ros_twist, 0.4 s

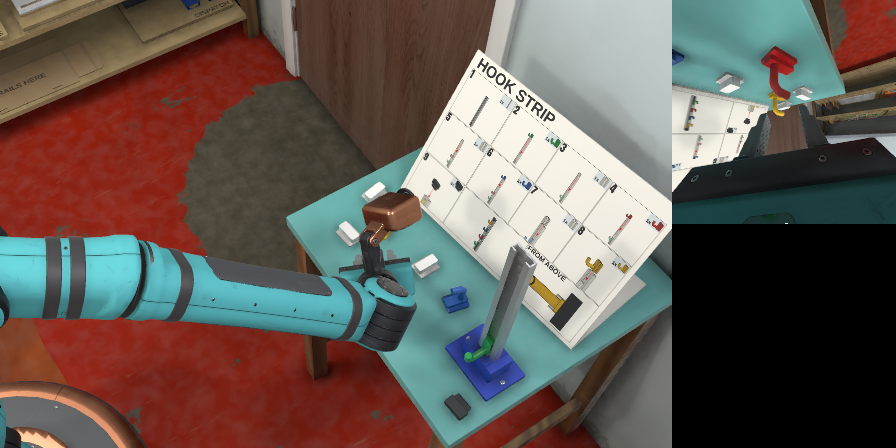R 679 -354 82, 64 42 -64, -63 76 -13, 41. Camera 84 -691 1243, 45 31 -84, 57 -82 0

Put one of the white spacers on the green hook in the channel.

twist: {linear: {x: 0.070, y: 0.122, z: -0.005}, angular: {x: -0.82, y: 0.75, z: 0.67}}
gripper: {position: 0.041}
